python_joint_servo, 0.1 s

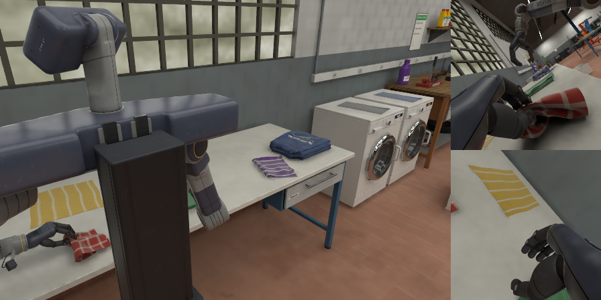R joints 70 22 -58 106 37 -78 -22, 479 -269 972, 8 3 -100, 94 32 9, 44, tips 15 17 124, 21 76 125, 4 76 125, -12 77 122, -27 79 109. L joints 28 50 -105 26 -9 82 48, 482 63 852, -1 -73 -68, 1 68 -73, 0, tips 19 -47 121, 23 -63 127, 4 -59 126, -13 -53 122, -28 -55 109. Torso joints 680. Base. Camera -585 196 1611, 71 -58 -40, -63 -77 0
right.servo_j([1.230, 0.376, -1.008, 1.856, 0.642, -1.354, -0.382])
right.gripper.move(0.044)
right.move_thumb(0.015, 0.017, 0.124)
right.move_index(0.021, 0.076, 0.125)
right.move_middle(0.004, 0.076, 0.125)
right.move_ring(-0.012, 0.077, 0.122)
right.move_little(-0.027, 0.079, 0.109)
left.servo_j([0.486, 0.870, -1.836, 0.448, -0.149, 1.428, 0.843])
left.gripper.move(0.000)
left.move_thumb(0.019, -0.047, 0.121)
left.move_index(0.023, -0.063, 0.127)
left.move_middle(0.004, -0.059, 0.126)
left.move_ring(-0.013, -0.053, 0.122)
left.move_little(-0.028, -0.055, 0.109)
torso.move(0.680)
base.move(0.000, 0.000, 0.000)

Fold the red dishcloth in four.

right.servo_j([1.231, 0.376, -1.008, 1.857, 0.642, -1.354, -0.382])
left.servo_j([0.581, 0.924, -1.882, 0.618, -0.190, 1.321, 0.898])
left.move_thumb(0.019, -0.069, 0.108)
left.move_index(0.020, -0.039, 0.117)
left.move_middle(0.004, -0.049, 0.121)
left.move_ring(-0.013, -0.053, 0.121)
